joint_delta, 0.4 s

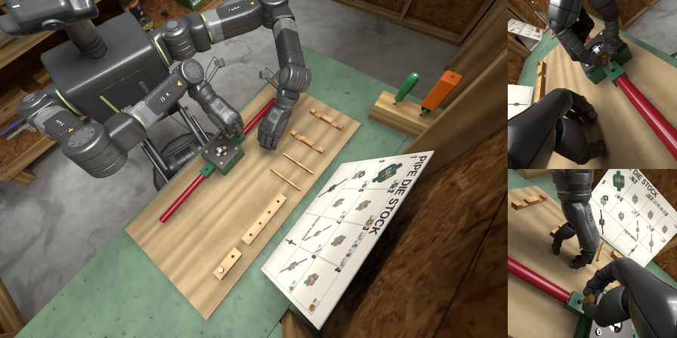R joints 114 -17 -93 100 61 -90 104, 362 217 81, 7 2 -100, 96 26 8, 7, tips 15 34 124, 23 55 125, 6 57 125, -10 43 56, -22 41 51. L joints 100 79 -92 108 118 -63 -54, 429 308 26, 0 0 -100, -25 97 0, 36, tips 15 -21 124, 21 -72 125, 4 -72 125, -13 -73 122, -28 -75 109. Torso joints 169. Base. Camera 797 75 742, -39 15 -91, 57 82 -10

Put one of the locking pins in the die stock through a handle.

R500502500499500502498493t500515495i499494498m499491496r500500500l500500500 L496504497503497507502499t502500500i500500500m500501500r500500500l500500500 B500500500
